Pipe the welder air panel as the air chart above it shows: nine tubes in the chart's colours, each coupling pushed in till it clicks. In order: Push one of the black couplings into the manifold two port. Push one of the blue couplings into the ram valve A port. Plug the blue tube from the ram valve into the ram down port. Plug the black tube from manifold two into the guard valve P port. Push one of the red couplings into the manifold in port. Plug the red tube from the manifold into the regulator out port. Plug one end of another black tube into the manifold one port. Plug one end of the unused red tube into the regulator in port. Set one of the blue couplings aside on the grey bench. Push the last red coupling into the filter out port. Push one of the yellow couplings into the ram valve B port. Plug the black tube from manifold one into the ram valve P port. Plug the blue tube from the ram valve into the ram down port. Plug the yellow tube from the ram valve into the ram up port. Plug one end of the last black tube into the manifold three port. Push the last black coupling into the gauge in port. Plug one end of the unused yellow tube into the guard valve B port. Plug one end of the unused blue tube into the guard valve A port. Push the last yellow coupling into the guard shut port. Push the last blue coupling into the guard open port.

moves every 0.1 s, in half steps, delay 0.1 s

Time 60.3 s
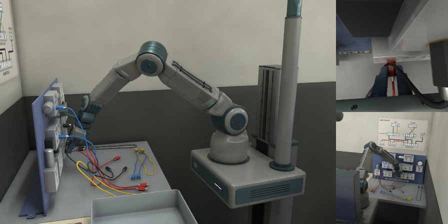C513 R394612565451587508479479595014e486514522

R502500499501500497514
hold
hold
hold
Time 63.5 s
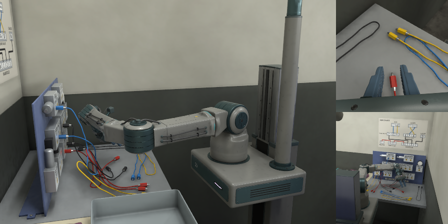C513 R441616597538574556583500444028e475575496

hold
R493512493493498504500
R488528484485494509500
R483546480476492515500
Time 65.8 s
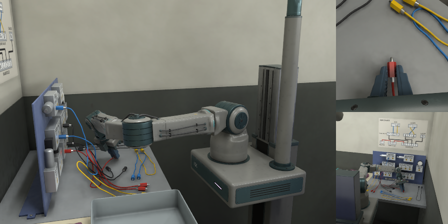C513 R439629594525587543586500450014e474572497

R500404500
R499398498
R500398496500494500500
R500410481501474502500e528448469
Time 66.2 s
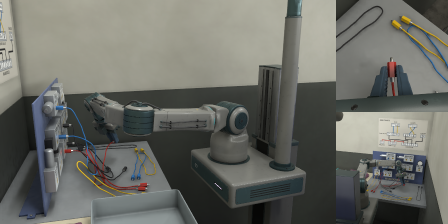C513 R439609594525587543587500450014e475561497

R501426464502454503500
R500460451503436505500
R500492446503426508500e577446422
R502512442503424508500
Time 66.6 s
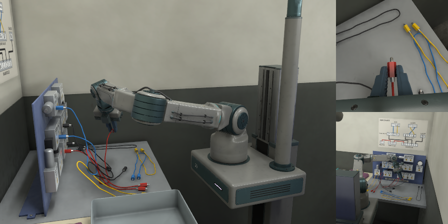C513 R439597586504587549599503486014e484549487

R501514441501422506500
R501514441499422506500e574404483
R501516441497422507500e566394508
R501516441496422505500e556388534
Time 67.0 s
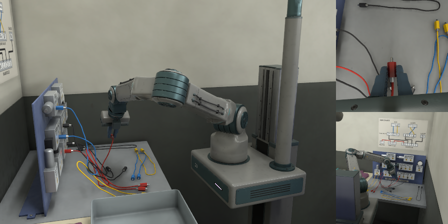C513 R439600574472586542590509542014e501533477

R503516440496422505500e544396553
R504516441495422503500e526418557
R501516441495420503500e508444554
R500516439494420501500e492466547
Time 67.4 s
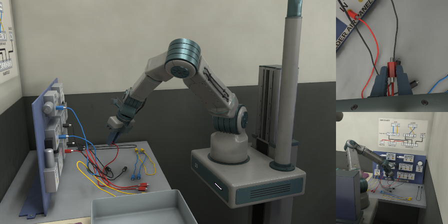C513 R439604561452586516553514584014e510512486

R500516439494420501500e480482543
R492516437493420500500e467494542
R476518438493426500500e458508538
R444516448494446499500e453524522
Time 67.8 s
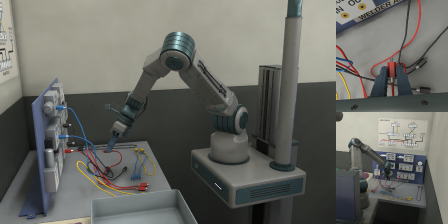C513 R438607547451585483498519598014e507507495

R417512457497470499500e451538509
R402510467498488501500e453544501
R404510474e458544500
R421514483e463540502
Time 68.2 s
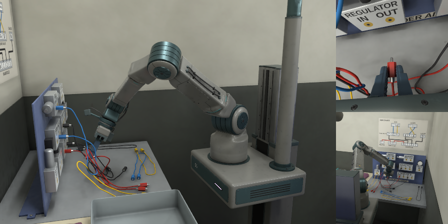C513 R420610539456585471478521595014e497514498

R443516488e472534501
R470510493
R490504499500500500500
hold
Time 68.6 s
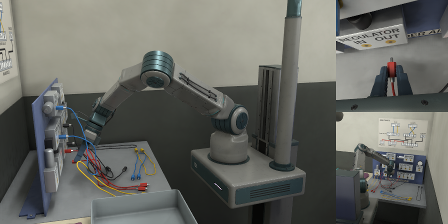C513 R410612536455585471478521595014e491521499

hold
R485500498499496503500
R469500496499494503500
R464502494499496503500
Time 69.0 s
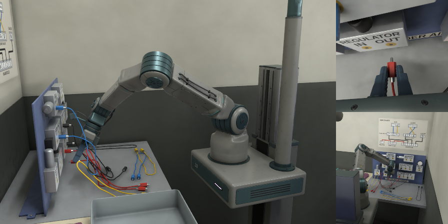C513 R408612536455584470476521595014e490521499

R470500493
R474498492
R475500494
R472502493
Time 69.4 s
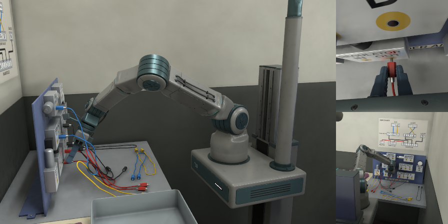C513 R402612535455584469475521594014e487524501

R470502493
hold
hold
R489502497e500506493
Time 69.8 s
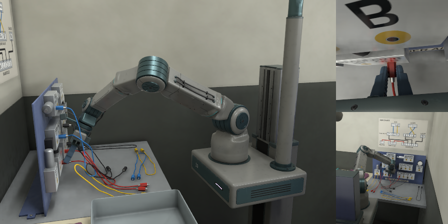C513 R400612535456584469475521594014e486525502

R497502499
R502502499
R503502501
R503502501
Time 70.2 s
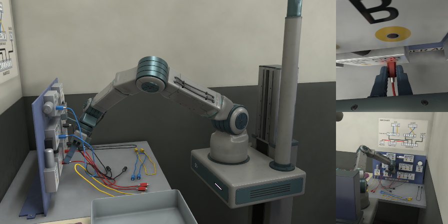C513 R400612535454584469475521595014e487525501

hold
hold
R503502501502500499514
hold
hold
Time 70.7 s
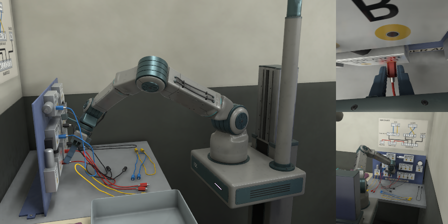C513 R401613535454584470475521595028e487525501

hold
R511492503
R532482506499500503500
R555470509499506510500
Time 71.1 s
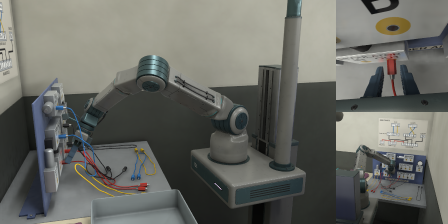C513 R402612535454584470475520595028e487524500

R572462507502520515500e570442469
R583460498505538520500e599440443
R587462489509554525500e625450421
R587464484513562525500e642462417
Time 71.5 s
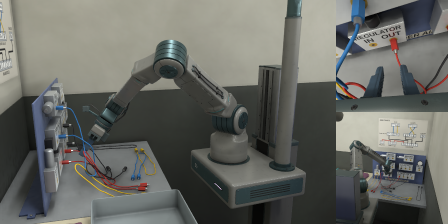C513 R418604536439577482491516598028e501513494

R587466484515566521500e651480416
R589466485516568518500e655498420
R591464484517572516500e652492449
R594462484516576511500
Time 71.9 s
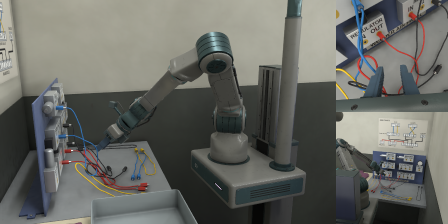C513 R437597532429567523537507593028e532508477

R594468489514578503500
R580486500511572498500e522454547
R541520524503552493500e461480531
R501550547496532493500e418500515
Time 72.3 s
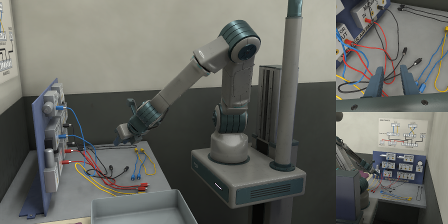C513 R455593531450562560578501563028e550500481

R475564558490516492500e403512511
R468562555490506492500
R471552544491500494500
R478538530
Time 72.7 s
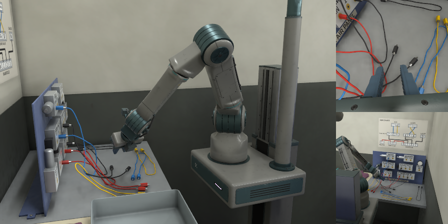C513 R450605543461568562584500554028e532502483

R489518516497500499500
R498504504
hold
hold
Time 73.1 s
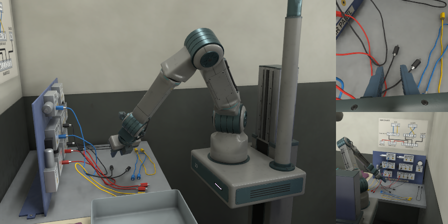C513 R448609545461570560584500554028e526505483

R490512511496514498500
R480526524495528496500e434500545
R466540540492542495500e403508567
R462548549491548496500e390516580
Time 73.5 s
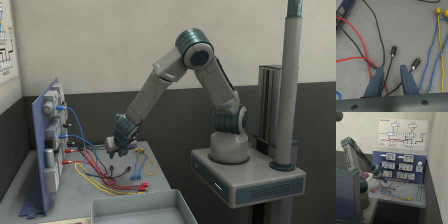C513 R445613549471572563591500542028e519505487

R467556558493536500500e398526575
R475560562497518499500
R486556558497506499500
R490552548
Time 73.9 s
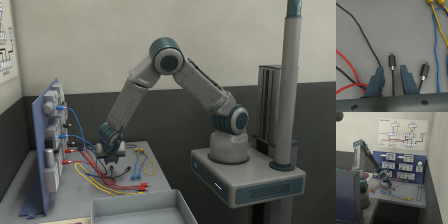C513 R439624561486574566598500521028e498511501

R494542532500500500500
R496532517
R499516506
hold
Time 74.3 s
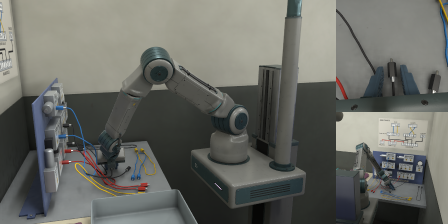C513 R437633567487574565598500520028e491518503

hold
R500500500500500500472
hold
hold
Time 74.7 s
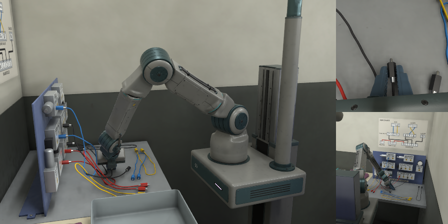C513 R437633567487575565598500520014e490519502

hold
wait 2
R501488494498500501500
R503464486497500499500
R507434481494496499500e540438527
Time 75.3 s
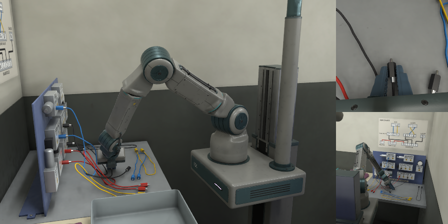C513 R438631567486575565598500520014e491518503

R513412483489490497500e560414543
R522410498485472495500e577404560
R535422526484448493500e586404578
R542444545486432492500
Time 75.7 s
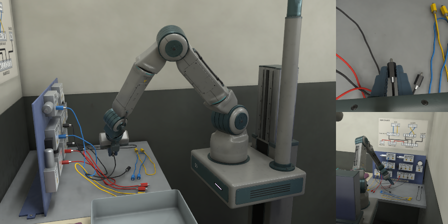C513 R441614565479580556593500535014e503501511

R540466550488430491500
R532482544489436490500
R517488532493454493500
R504490521495470496500
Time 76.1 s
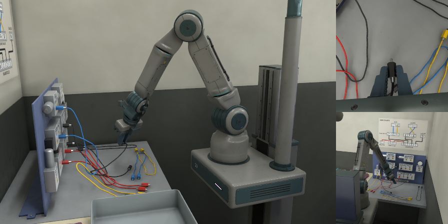C513 R449607574462586534566500575014e518487531

R498494513496476498500
R498494513498478497500
R501494513498478497500
R500496514499478498500
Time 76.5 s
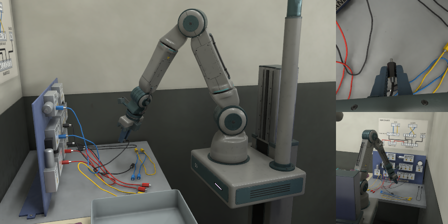C513 R449605577459588525551500586014e523484544

R498494515497476499500
R492492514497474499500
R489490516498472501500
R485492514500472500500
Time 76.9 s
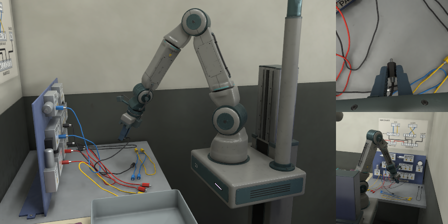C513 R448604581456588517535500594014e527483557

R484492512500472500500
R485492514498472501500
R482492516498468501500
R472492515498462504500
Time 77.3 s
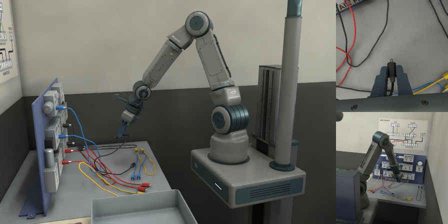C513 R445602583453588507515500599014e532486572

R465496515499456506500
R463498516500456507500e530580639
R447514509498468513500e505596631
R423538501498480515500e465596595
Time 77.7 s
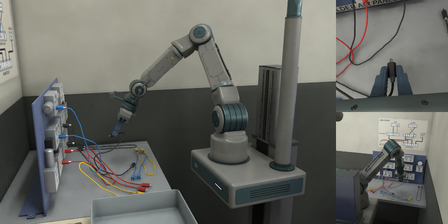C513 R437602587450586492484500599014e537497597

R404546482496490517500e433584555
R396534473497498518500e423566524
R397520474497500518500e421544497
R397514474498500515500e420532481
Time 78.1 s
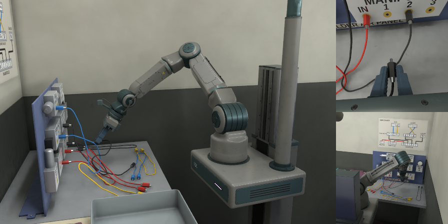C513 R417609584441579486478500597014e526516612

R413514476497502511500
R435516482498502508500
R465512489
R487504494
